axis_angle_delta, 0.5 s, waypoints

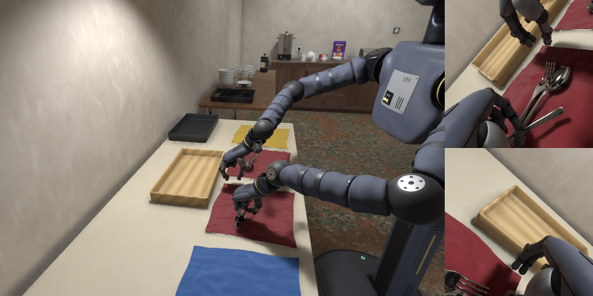R 624 -52 862, 0 0 -100, 99 -11 0, 30, tips 15 24 124, 23 69 125, 7 70 125, -10 41 66, -21 39 59. L 584 119 831, 0 0 -100, -83 55 0, 0, tips 18 -36 107, 19 -52 108, 6 -45 64, -10 -42 57, -22 -41 52. Base. Camera 654 808 1409, 1 -90 -44, -100 -1 -1

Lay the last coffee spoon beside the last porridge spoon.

right position: -0.1 0.0 0.1; rotation: -0.06 -0.09 -0.99 0.2; gripper: 3.1; thumb: 0.0 -0.1 0.0; index: 0.0 0.0 0.0; middle: 0.0 0.0 0.0; ring: 0.0 0.0 0.0; little: 0.0 0.0 0.0
left position: 0.0 -0.6 -0.2; rotation: -0.02 -0.01 1.00 14.7; gripper: 0.1; thumb: 0.1 -0.5 -0.2; index: 0.1 0.4 -0.2; middle: 0.0 0.0 0.0; ring: 0.0 0.0 0.0; little: 0.1 0.1 0.1
base: 0.0 0.0 0.1
